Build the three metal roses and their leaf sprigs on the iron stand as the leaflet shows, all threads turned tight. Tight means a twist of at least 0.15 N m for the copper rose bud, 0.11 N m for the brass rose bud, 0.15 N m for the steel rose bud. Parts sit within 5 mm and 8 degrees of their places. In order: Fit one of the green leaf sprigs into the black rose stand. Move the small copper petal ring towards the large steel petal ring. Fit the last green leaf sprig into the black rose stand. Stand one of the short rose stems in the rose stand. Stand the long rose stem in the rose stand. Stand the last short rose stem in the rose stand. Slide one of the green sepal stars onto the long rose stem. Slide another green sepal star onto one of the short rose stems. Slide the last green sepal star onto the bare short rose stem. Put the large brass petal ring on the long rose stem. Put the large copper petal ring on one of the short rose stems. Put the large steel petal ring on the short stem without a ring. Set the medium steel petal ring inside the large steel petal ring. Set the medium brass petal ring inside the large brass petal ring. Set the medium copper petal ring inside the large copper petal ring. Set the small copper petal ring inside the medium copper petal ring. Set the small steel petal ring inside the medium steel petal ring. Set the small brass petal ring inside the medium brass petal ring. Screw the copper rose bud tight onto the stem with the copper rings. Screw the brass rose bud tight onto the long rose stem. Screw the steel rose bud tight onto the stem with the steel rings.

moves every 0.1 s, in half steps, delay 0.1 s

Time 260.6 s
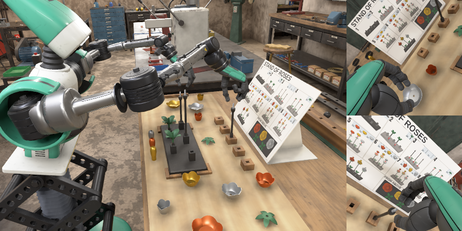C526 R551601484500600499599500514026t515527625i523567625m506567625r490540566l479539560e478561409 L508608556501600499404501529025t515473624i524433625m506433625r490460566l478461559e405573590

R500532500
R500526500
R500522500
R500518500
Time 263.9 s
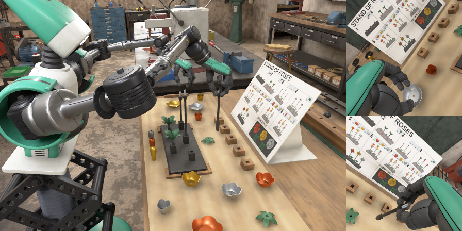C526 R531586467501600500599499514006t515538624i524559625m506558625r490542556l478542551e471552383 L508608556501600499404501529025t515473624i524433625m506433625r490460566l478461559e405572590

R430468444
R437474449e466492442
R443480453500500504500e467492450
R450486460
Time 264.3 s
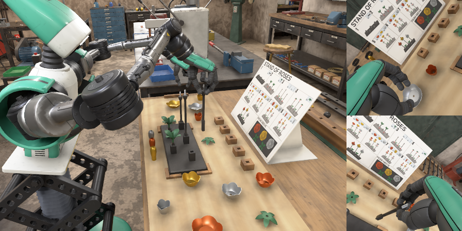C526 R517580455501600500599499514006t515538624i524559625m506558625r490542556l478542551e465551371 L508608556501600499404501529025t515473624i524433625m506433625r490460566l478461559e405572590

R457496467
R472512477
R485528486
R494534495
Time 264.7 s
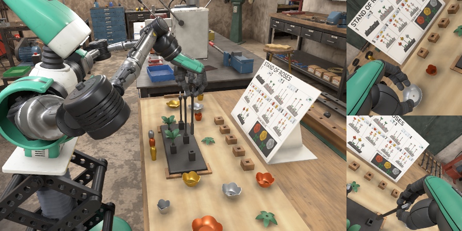C526 R510581449500600500599500514006t515538624i524559625m506558625r490542556l478542551e461553365 L508608556501600499404501529025t515473624i524433625m506433625r490460566l478461559e405572590

R498528500
R498516500
hold
hold
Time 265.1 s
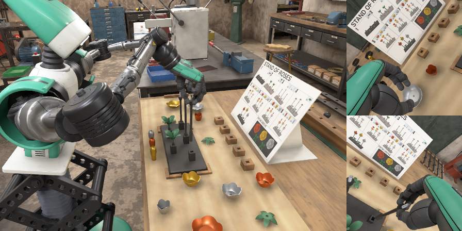C526 R509586449500600500599500514006t515538624i524559625m506558625r490542556l478542551e461555364 L508608556501600499404501529025t515473624i524433625m506433625r490460566l478461559e405572590

R500498500
hold
hold
R502514502
R504530502
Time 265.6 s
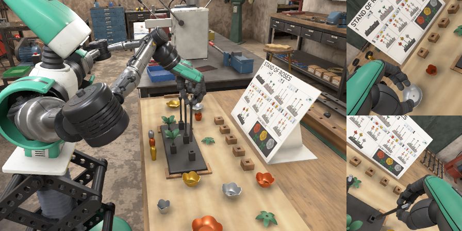C526 R510586449500600500599500514006t515538624i524559625m506558625r490542556l478542551e462555364 L508608556501600499404501529025t515473624i524433625m506433625r490460566l478461559e405572590

R504538502
R504534500
R502526500
R500520500t501514495i498490497
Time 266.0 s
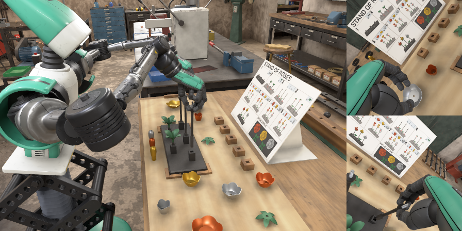C526 R510593449499600500599501514006t515538624i524559625m506558625r490542556l478542551e462558364 L508608556501600499404501529025t515473624i524433625m506433625r490460566l478461559e405572590

R498514500e498498498
R498510500
R500508500
R500510500
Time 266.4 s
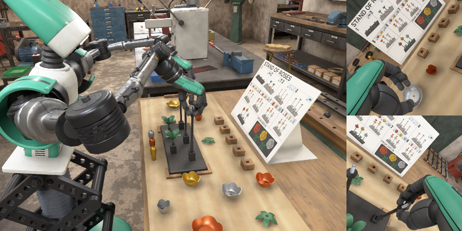C526 R510596449500600500599500514006t515538624i524558626m506558625r490542556l478542551e462558363 L508608556501600499404501529025t515473624i524433625m506433625r490460566l478461559e405572590

R500506500
hold
hold
hold
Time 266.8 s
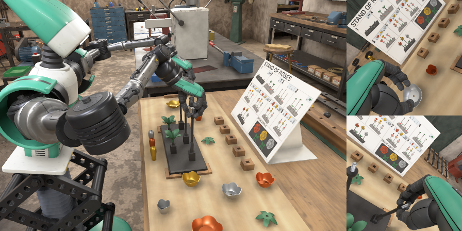C526 R510597449500600500599500514006t515538624i524558626m506558625r490542556l478542551e462559363 L508608556501600499404501529025t515473624i524433625m506433625r490460566l478461559e405572590

R498508500
R496516500
R494522499
R496520500
R496518500
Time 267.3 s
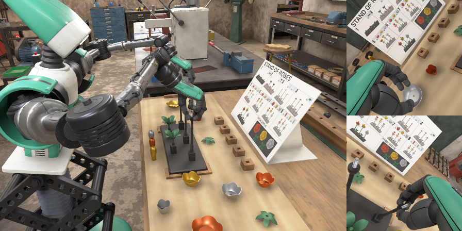C526 R510601449500600500599500514006t515538624i524558626m506558625r490542556l478542551e462560363 L508608556501600499404501529025t515473624i524433625m506433625r490460566l478461559e405572590

R496516500
R496514500
R498510500
R498504500
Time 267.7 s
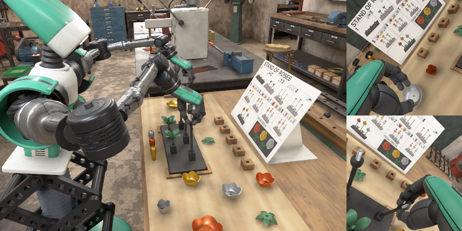C526 R509604449500600500599500514006t515538624i524558626m506558625r490542556l478542551e462562362 L508608556501600499404501529025t515473624i524433625m506433625r490460566l478461559e405572590

hold
Rt501514495i498490496
hold
R500500500t501511496i498492497m500495498
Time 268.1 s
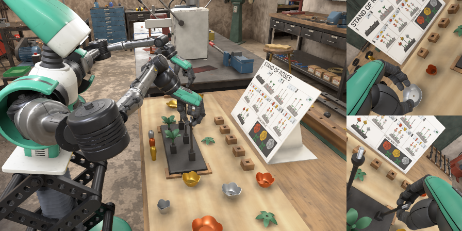C526 R509605449500600500599500514006t515538624i524558625m506558625r490542556l478542551e462562362 L508608556501600499404501529025t515473624i524433625m506433625r490460566l478461559e405572590

Rt500504499i499498499m500498499
Rt501500500i500501500m500501500
Rt500499500i500502500m500502500
Rt500499500i500502500m500502500
Rt500498500i500502500m500502500
Rt500494500i500505500m500506500r500499501l500499501
Rt500492500i500506500m500508500r500497503l500500503
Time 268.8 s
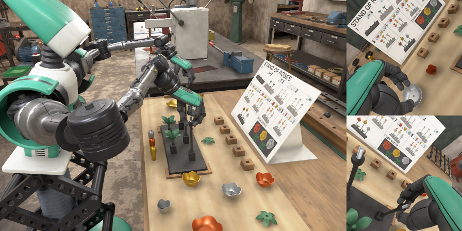C526 R509605449500600500599500514012t515534624i524562625m506561625r490542556l478542551e462562362 L508608556501600499404501529025t515473624i524433625m506433625r490460566l478461559e405572590

Rm500505500r500499506l500499504
Rr500499505l501497504
R500498498l501498504
R498482498r500500502l501499504
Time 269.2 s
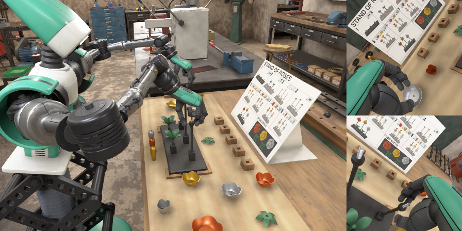C526 R509605449500600500599500514025t515527624i524567626m506567625r490540562l479539556e462562362 L508608556501600499404501529025t515473624i524433625m506433625r490460566l478461559e405572590

R498464500r500500502l500500503
R500448500r500500502
R500442500m501500500r500500502e497474506 Le502500500
R500444500
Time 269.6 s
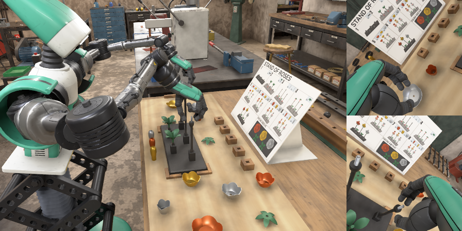C526 R509597449500600500599500514025t515527624i524567626m506567625r490540565l478539559e462558363 L508608556501600499404501529025t515473624i524433625m506433625r490460566l478461559e405572590

R498456500
R498474500
hold
R500498500
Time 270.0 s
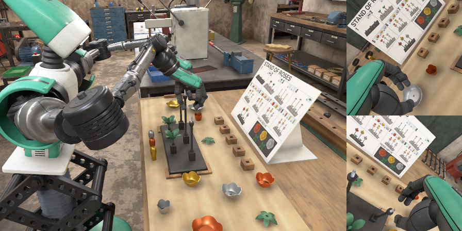C526 R509589449500600500599500514025t515527624i524567626m507567625r490540566l478539559e461556363 L508608556501600499404501529025t515473624i524433625m506433625r490460566l478461559e405572590

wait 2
Rt500495501i499505501m499496498
Rt500484502i498518502m498484486
Rt500471501i497530501m499477469
Rt500468498i495530497m501483458
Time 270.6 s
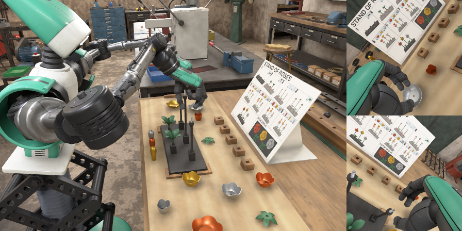C526 R509589449500600500599500514037t515516626i522580628m505555615r490540566l478539559e462556364 L508608556501600499404501529025t515473624i524433625m506433625r490460566l478461559e405572590

Rt501477496i494519496m501494468
Ri495508497
Rt500496499m500501494
Rm500500498
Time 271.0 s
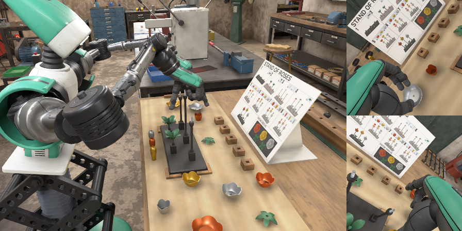C526 R509589449500600500599500514071t515488623i516605624m506544576r490540566l478539559e462556364 L508608556501600499404501529025t515473624i524433625m506433625r490460566l478461559e405572590

R500496500t500507502i500498501
R502474500500488500500t500512502i500492502
R506452501500476498500t500511501i500489502
R516446502500472498500t500510499i500489500
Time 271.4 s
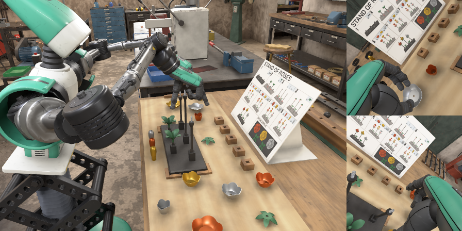C526 R509586449500600500598500519059t515497625i515598626m506544575r490540566l478539559e461555363 L508608556501600499404501529025t515473624i524433625m506433625r490460566l478461559e405572590

R523456507500474500500t500509499
R535476514500474500500t500511500i500497498
R542500519500474498500t500513500i500494499e513506513
R546524523502470498500t500512500i500489500e517516514
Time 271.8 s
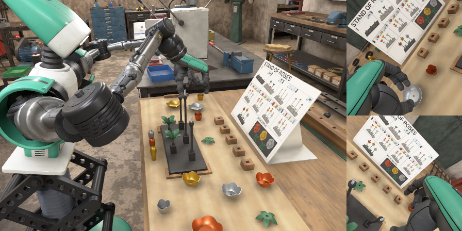C526 R515579451500600499593500538042t515510624i515589625m506544575r490540566l478539559e463555365 L508608556501600499404501529025t515473624i524433625m506433625r490460566l478461559e405572590

R547540527502466498500t500509500i500488500e518520516
R543554531500462498500t500502500i500489500
R536560534500462498500t500501500i500495500
R530562536502462498500t500498500i500499500
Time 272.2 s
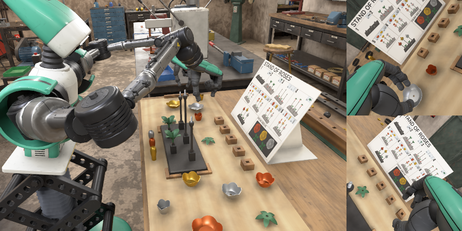C526 R524588457500600499580500559025t515519624i515575625m506543574r490540566l478539559e467560369 L508608556501600499404501529025t515473624i524433625m506433625r490460566l478461559e405572590

R526564535502462498500t500507499i500493499m500500499
R522566535502462498500t500501500i500498500m501500500
R518566536502462498500t500505499i500495499m500500499
R516564538502462498500t500499500i500502500m500500501
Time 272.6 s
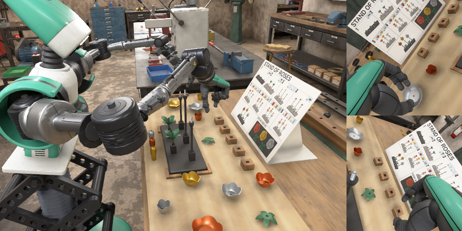C526 R529601465501600501561499579020t515522624i516571625m507543574r490540566l478539559e471568374 L508608556501600499404501529025t515473624i524433625m506433625r490460566l478461559e405572590

R512566540500464498500e518532534
R510566539500464498500e518532538
R508564541502462498500e518534540
R504566541502462498500i499500500
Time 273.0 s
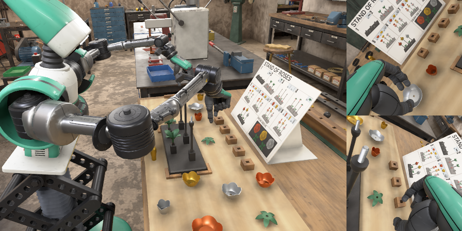C526 R531615473501600501538499592021t515522624i516572625m506543575r490540566l478539559e475575383 L508608556501600499404501529025t515473624i524433625m506433625r490460566l478461559e405572590

R501566542502462498500
R497560542502464500500
R494556540500466500500
R492546535500470498500
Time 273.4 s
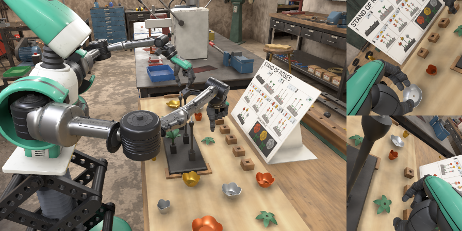C526 R531628482500600503512497599022t515522624i515572625m506543575r490540566l478539559e478583393 L508608556501600499404501529025t515473624i524433625m506433625r490460566l478461559e405572590

R495536528502478498500
R496520516502488500500
hold
hold
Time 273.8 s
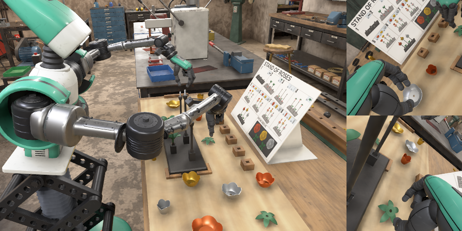C526 R530635487500600503498497600022t515522624i515572625m506543575r490540566l478539559e478587398 L508608556501600499404501529025t515473624i524433625m506433625r490460566l478461559e405572590

hold
R500512500
R502524500498498500500
R502530500
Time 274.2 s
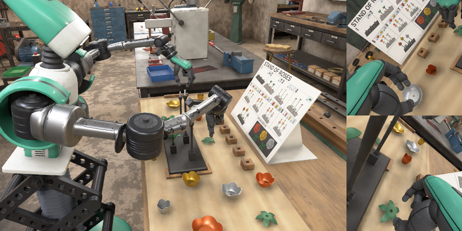C526 R530637487500600503498497600022t515522624i515572625m506543575r490540566l478539559e478588399 L508608556501600499404501529025t515473624i524433625m506433625r490460566l478461559e405572590

R500528500
R500528498
R500522498e498504500
R500518500
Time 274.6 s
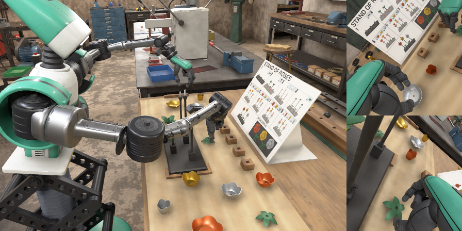C526 R530642487500600503497497600022t515522624i515572625m506543575r490540566l478539559e478590400 L508608556501600499404501529025t515473624i524433625m506433625r490460566l478461559e405572590

R500514500
hold
hold
Rt500502500i500498500
Rt500504500i500493500
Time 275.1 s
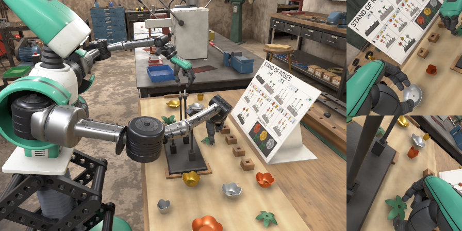C526 R530644487500600503497497600021t515522624i515572625m506543575r490540566l478539559e478590400 L508608556501600499404501529025t515473624i524433625m506433625r490460566l478461559e405572590

Ri500496500
Rt500504500i500496500
Rt500504500i500496500
Rt500505500
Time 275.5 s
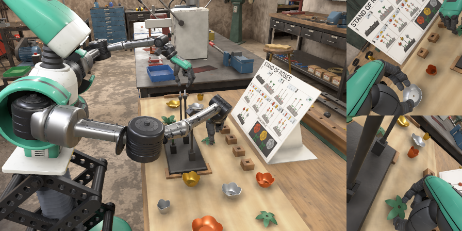C526 R530644487500600502497498600017t515523624i515566625m506543575r490540566l478539559e478590400 L508608556501600499404501529025t515473624i524433625m506433625r490460566l478461559e405572590

Ri500497500
Rt500506500
Rt500507500
Rt500505499i500497499m500500499
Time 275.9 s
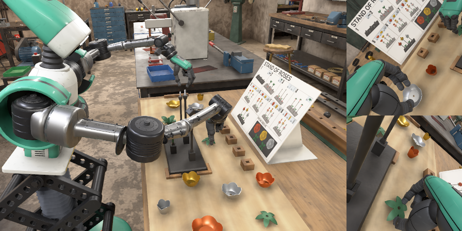C526 R530644487500600502497498600016t515524625i515565625m506543575r490540566l478539559e478590400 L508608556501600499404501529025t515473624i524433625m506433625r490460566l478461559e405572590

Rt500506498i501495499m500500497r500501498l500500498
Rt500508498i501494499r500500497l501500497
Ri500496499m500500497r500500497
Rm500500497r500501498l500501498
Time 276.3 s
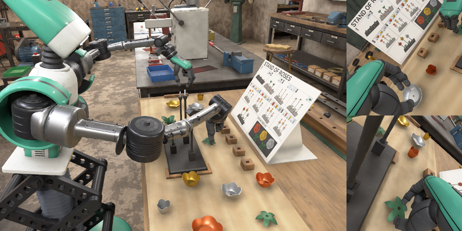C526 R530644487500600502497498600014t515524625i515562625m506543572r490540563l479539557e478590400 L508608556501600499404501529025t515473624i524433625m506433625r490460566l478461559e405572590

Rm500500497r500501498
R500496502l500501499
R500486502
R500474498502502498500
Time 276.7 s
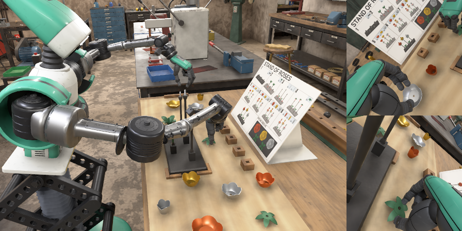C526 R530643487500600502497498600013t515526624i515563625m507543569r490541561l479540555e478590400 L508608556501600499404501529025t515473624i524433625m506433625r490460566l478461559e405572590

R499464492502506498500
R500456484502510500500
R498450480500514500500
R499444476500518500500
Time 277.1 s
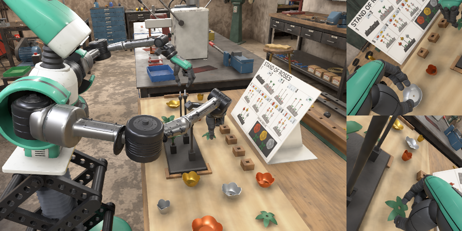C526 R531635484501600503504497600013t515526624i515564625m507543569r490541561l479540555e478587395 L508608556501600499404501529025t515473624i524433625m506433625r490460566l478461559e405572590

R497436473500520500500e496464461
R495426471500522502500e492456459
R491416469500524502500e490452459
R487406470500526502500e488452458
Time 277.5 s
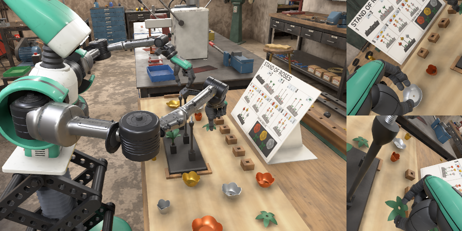C526 R530620478501600503520497598013t515526624i515564625m507543569r490541561l479540555e476578386 L508608556501600499404501529025t515473624i524433625m506433625r490460566l478461559e405572590

R485400470500528500500e486450460
R481398474500528500500e486450466
R478394477500528500500e485446474
R473400485500528502500e486448482
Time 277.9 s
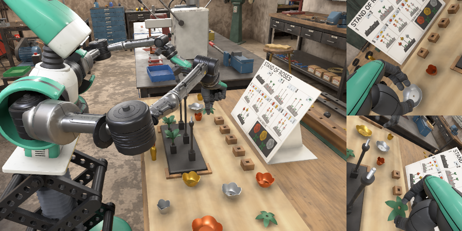C526 R527599473502600503539497592013t515526624i515564625m507543569r490541561l479540555e473568379 L508608556501600499404501529025t515473624i524433625m506433625r490460566l478461559e405572590

R471404489500528500500
R470416495500524500500t501505499
R470424499500522500500
R469436505500520502500
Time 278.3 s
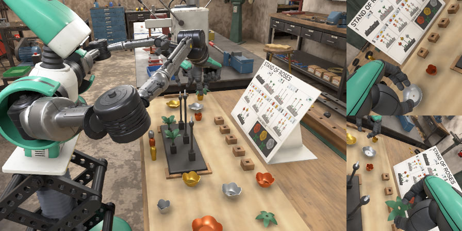C526 R521581471503600503556496583013t515526624i515564625m507543569r490541561l479540555e471559376 L508608556501600499404501529025t515473624i524433625m506433625r490460566l478461559e405572590

R467446508500518502500
R467462510500514500500
R466480512498512500500e492472503
R472508513498512500500e494484499
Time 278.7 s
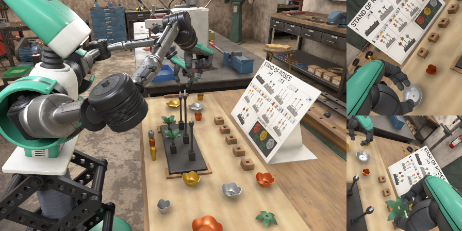C526 R514573473503600502565496576013t515526624i515564625m507543569r490541561l479540555e469553377 L508608556501600499404501529025t515473624i524433625m506433625r490460566l478461559e405572590

R479530512500512500500
R487542507500512502500
R494540503500512502500
R498526502500508500500
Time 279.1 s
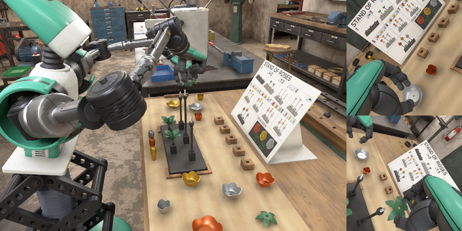C526 R511580475503600502571497570013t515526624i515564625m507543569r490541561l479540555e469554377 L508608556501600499404501529025t515473624i524433625m506433625r490460566l478461559e405572590

hold
hold
hold
R489500505504494502500
R481500510506490505500
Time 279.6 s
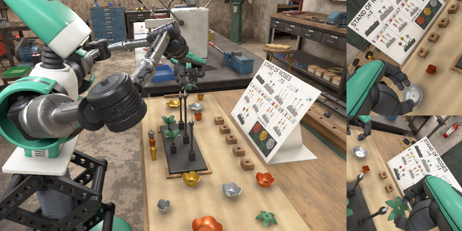C526 R511582475503600502572497569013t515526624i515564625m507543569r490541561l479540555e469554376 L508608556501600499404501529025t515473624i524433625m506433625r490460566l478461559e405572590

R483504510506492505500
R489508507504494502500
R494512503
R498514502
